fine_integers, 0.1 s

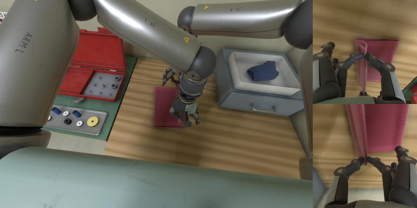R 587 -57 88, 0 0 -100, -3 100 0, 1, tips 0 -10 144, 23 78 145, 0 9 146, -23 77 145. L 379 -71 86, 1 0 -100, -2 100 0, 0, tips 0 8 144, 23 -78 145, 0 -9 145, -23 -78 145. Base. Camera 124 7 585, 52 6 -85, 11 -99 0
58686,-5708,8779,-454,31382,44,99,0,-955,14434,2303,7827,14498,0,914,14581,-2303,7699,14480,37887,-7126,8598,-380,31359,47,0,0,788,14418,2303,-7798,14470,0,-940,14530,-2303,-7794,14486,0,0,0

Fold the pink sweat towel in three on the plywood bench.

58533,-2072,7146,-461,31374,104,0,0,2120,12420,2303,7849,14500,0,-3478,11282,-2303,7746,14456,37738,-3649,7028,-378,31386,122,0,0,-2175,12467,2303,-7759,14489,0,3231,11373,-2303,-7851,14461,-3,-6,2
